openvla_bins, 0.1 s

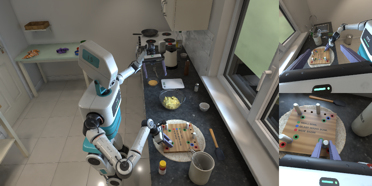R 213 349 1270, 63 60 49, 3 61 -79, 28. L 118 -131 1325, 15 88 -45, -99 14 -5, 128. Base. Camera 2019, -4 -79 -61

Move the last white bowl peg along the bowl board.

126 123 124 128 128 128 55 128 128 128 128 128 128 255 128 128 128
